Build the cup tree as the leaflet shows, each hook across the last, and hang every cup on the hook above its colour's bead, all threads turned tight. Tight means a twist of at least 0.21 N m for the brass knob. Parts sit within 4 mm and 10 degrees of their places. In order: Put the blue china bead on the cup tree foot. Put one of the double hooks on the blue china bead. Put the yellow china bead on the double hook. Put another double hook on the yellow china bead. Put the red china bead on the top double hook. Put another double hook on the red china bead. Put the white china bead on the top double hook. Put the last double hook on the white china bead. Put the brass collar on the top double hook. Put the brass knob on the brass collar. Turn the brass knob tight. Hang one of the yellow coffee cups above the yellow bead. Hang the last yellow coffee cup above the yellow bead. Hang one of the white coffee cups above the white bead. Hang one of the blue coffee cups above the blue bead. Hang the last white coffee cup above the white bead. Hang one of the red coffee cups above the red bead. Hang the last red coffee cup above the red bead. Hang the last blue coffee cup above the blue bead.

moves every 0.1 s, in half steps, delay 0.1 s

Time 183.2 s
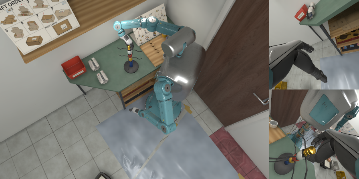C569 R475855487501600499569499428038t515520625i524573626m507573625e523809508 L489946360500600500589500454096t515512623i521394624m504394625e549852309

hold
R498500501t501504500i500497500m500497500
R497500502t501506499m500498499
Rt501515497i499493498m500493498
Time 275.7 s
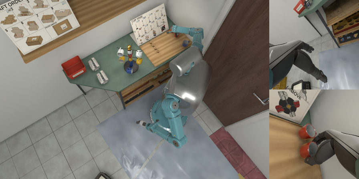C569 R602938583525597495522500598054t515511625i524580626m507579626e629854515 L505963332500600500589500454096t515512623i521394624m504394625e571870286

Ri500495500
Ri500495500
Rt500505500i500499500m500497500
Rt501512499i500497499m500495499
Rt501519498i499495499m500492498
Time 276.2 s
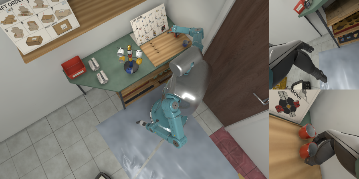C569 R602938583525597495522500598052t515510624i524578626m507578626e629854515 L505963332500600500589500454096t515512623i521394624m504394625e571870286

Ri499493499
Rt501517498i499491499m500491498
hold
hold
R500482500
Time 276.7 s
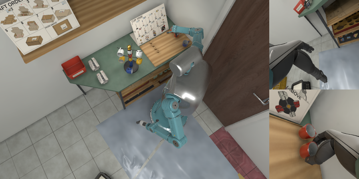C569 R602938583525597495522500598051t515512624i524577625m507578625e629854515 L505963332500600500589500454096t515512623i521394624m504394625e571870286

R500464500
R500446500
R499438498
R493432493508492502500
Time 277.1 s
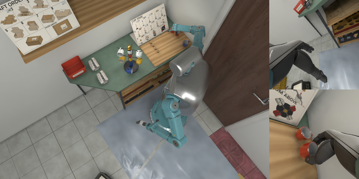C569 R602928582525597495521500598051t515512624i524577625m507577625e632846517 L505963332500600500589500454096t515512623i521394624m504394625e571870286

R485434481518482502500
R470444462524476503500
R455454448527474504500
R445464436527474504500
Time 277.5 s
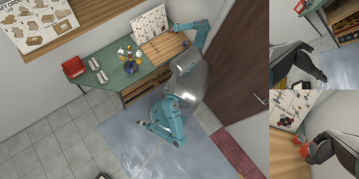C569 R596916576522596515506484598051t515512624i524577625m507577625e635828519 L505963332500600500589500454096t515512623i521394624m504394625e571870286

R439472428525474505500
R435480421525472505500
R433486418526472502500
R431490416526474502500
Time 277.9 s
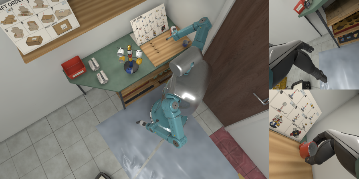C569 R583911561515592536488465593051t515512624i524577625m507577625e636829519 L505963332500600500589500454096t515512623i521394624m504394625e571870286

R430492414527474504500e503584486
R431494412527474504500e497592481
R431496412526474502500
R434496409526472502500
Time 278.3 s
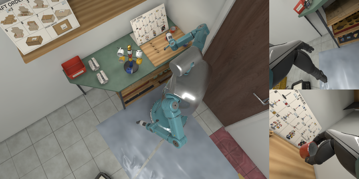C569 R568909543504583555472448581051t515512624i524577625m507577625e635848515 L505963332500600500589500454096t515512623i521394624m504394625e571870286

R437498407526472502500
R440496408527472504500
R440496408527472504500
R445494407527472504500e472564466
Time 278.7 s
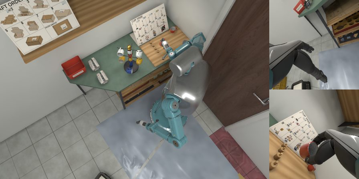C569 R555908524490572569459434563051t515512624i524577625m507577625e632866507 L505963332500600500589500454096t515512623i521394624m504394625e571870286

R449494406527472501500
R450492408527472501500
R452490407526472502500
R455488408527470504500
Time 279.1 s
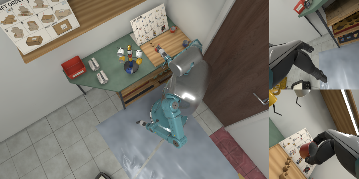C569 R544906505475557578450423540051t515512624i524577625m507577625e626878499 L505963332500600500589500454096t515512623i521394624m504394625e571870286

R455488408526470502500e472534473
R456488409526470502500e469528475
R454486410524470503500e470526477
R455486412524470503500e470524477
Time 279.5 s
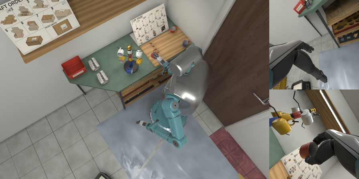C569 R533902486457542580445417513051t515512624i524577625m507577625e620884493 L505963332500600500589500454096t515512623i521394624m504394625e571870286

R452484414524470500500e467522479
R447482418524470500500e463518484
R442482421524470503500e457514486
R434480427524470503500
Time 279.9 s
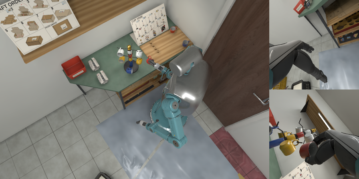C569 R522898468440527575446417487051t515512624i524577625m507577625e612889489 L505963332500600500589500454096t515512623i521394624m504394625e571870286

R427478431523468502500
R418480439520468501500
R410480449521470503500
R404480461521470503500
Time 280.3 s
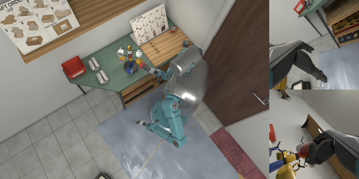C569 R505893454424514564454420463051t515512624i524577625m507577625e600890487 L505963332500600500589500454096t515512623i521394624m504394625e571870286

R401482470518470502500
R398484484518470502500e424472520
R401488497519470504500e426464523
R419496511517474503500e442462525
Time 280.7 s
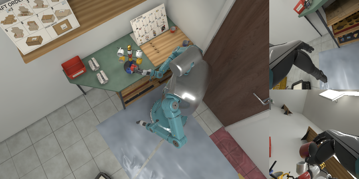C569 R483890449412503548466426442051t515512624i524577625m507577625e585885490 L505963332500600500589500454096t515512623i521394624m504394625e571870286

R442504522514476503500
R467506527508482502500
R485506524506488501500
R497504514
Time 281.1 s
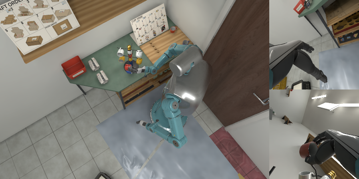C569 R475891453407499536475430433051t515512624i524577625m507577625e579879494 L505963332500600500589500454096t515512623i521394624m504394625e571870286

R501502504502498499500
hold
hold
R504504509502500499500
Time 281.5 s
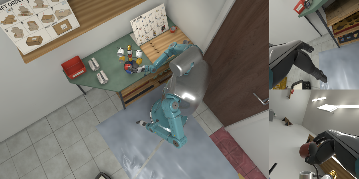C569 R475891453406499535476431432051t515512624i524577625m507577625e579878495 L505963332500600500589500454096t515512623i521394624m504394625e571870286

R508510519
R508516526503500501500
R507520529
R506522530
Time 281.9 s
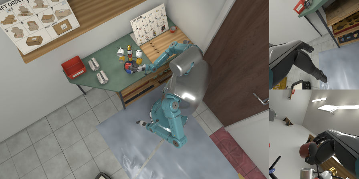C569 R476894458406498535476432431051t515512624i524577625m507577625e581878497 L505963332500600500589500454096t515512623i521394624m504394625e571870286

R506524530
R503520527
R502518518
R501516512
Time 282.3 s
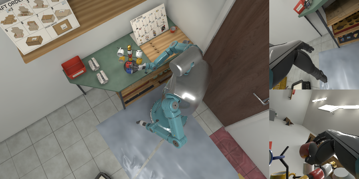C569 R477898464406498535476432431051t515512624i524577625m507577625e581877497 L505963332500600500589500454096t515512623i521394624m504394625e571870286

R500514507
hold
hold
R502504499
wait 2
R500500500500500500500
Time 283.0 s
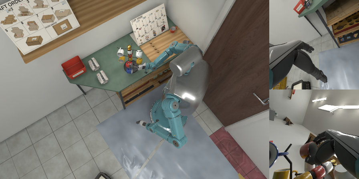C569 R477900464406498535476432431051t515512624i524578625m506577625e581878497 L505963332500600500589500454096t515512623i521394624m504394625e571870286

hold
hold
hold
R500500500
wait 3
Rt500512499i500494499m500494499
Rt500503500i500498500m500498500
Rt500499500i500501500m500501500
Rt500499500i500502500m500501500
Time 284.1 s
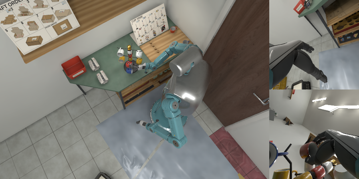C569 R477900465406498535476432431053t515510624i524578626m506578626e581878497 L505963332500600500589500454096t515512623i521394624m504394625e571870286

Rt500499500i500502500m500502500
Rt500498500i500502500m500502500
Rt500496500i500504500m500504500
Rt500497500m500504500
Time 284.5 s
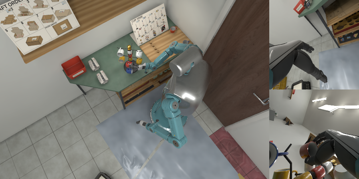C569 R477900464406498535476432431058t515508624i524581625m506581626e581878497 L505963332500600500589500454096t515512623i521394624m504394625e571870286

Rt501500500i500504500m500504500
Rt500501500
R503500498t500499500i500504500m500504500
R517502493t500497500i500505500m500505500
R533506488499500498500
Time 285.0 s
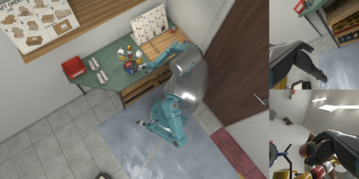C569 R478900464406498535476432431064t515507624i524586626m507586626e582878497 L505963332500600500589500454096t515512623i521394624m504394625e571870286

R544504483
R550500481499502498500i499500500
R550494485498508497500
R551488490494514494500
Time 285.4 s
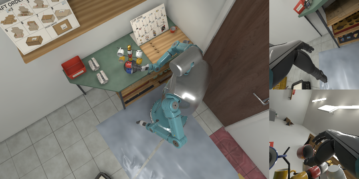C569 R487900461407500536474431432070t515505624i524589626m507589626e590879499 L505963332500600500589500454096t515512623i521394624m504394625e571870286

R559488501487522492500
R567494517483528490500i501500500
R572500531482530488500
R572506543482532488500
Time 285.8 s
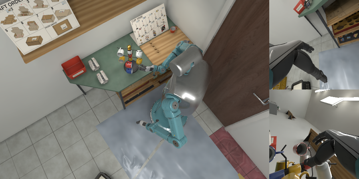C569 R500899463414510550459428444070t515504624i524589626m507589626e602881499 L505963332500600500589500454096t515512623i521394624m504394625e571870286

R572512553482532488500e553494508
R571516558483532490500e549490508
R570518564483532490500e547488509
R569520570482534491500e546486508
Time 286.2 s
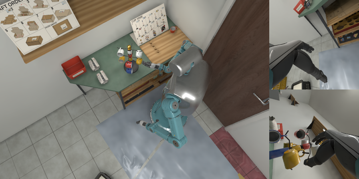C569 R516902475429525566442427465070t515504624i524589626m507589626e613879501 L505963332500600500589500454096t515512623i521394624m504394625e571870286

R565520575482534491500e542482508
R562520579483534492500e538480510
R561522580483534492500e533478514
R559522581483534492500
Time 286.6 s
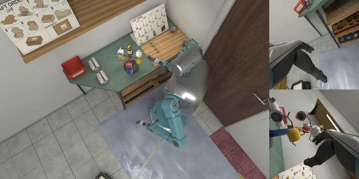C569 R530907491448538577431428490070t515504624i524589626m507589626e621874504 L505963332500600500589500454096t515512623i521394624m504394625e571870286

R556520583481534493500
R555518586481534493500
R555516589482534495500
R553516590481532496500
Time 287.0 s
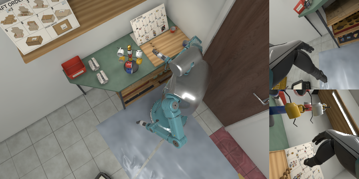C569 R543911509470551580429432517070t515504624i524589626m507589626e627868507 L505963332500600500589500454096t515512623i521394624m504394625e571870286

R551516591481532496500
R550516592481532496500e510456525
R549516595479534497500
R548514596477532498500
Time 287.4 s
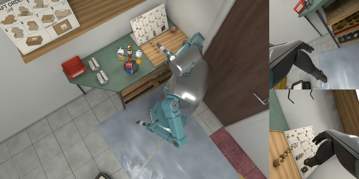C569 R554915529490563577434438542070t515504624i524589626m507589626e630859512 L505963332500600500589500454096t515512623i521394624m504394625e571870286

R548512596477532498500
R549510597477532498500
R550510599476530500500
R550508599474528501500
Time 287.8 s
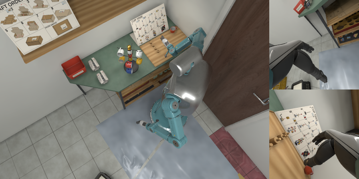C569 R565919549507575566446448566070t515504624i524589626m507589626e632849515 L505963332500600500589500454096t515512623i521394624m504394625e571870286

R550508599474528501500
R550506599474528501500
R550506599474528501500
R550504599472528502500
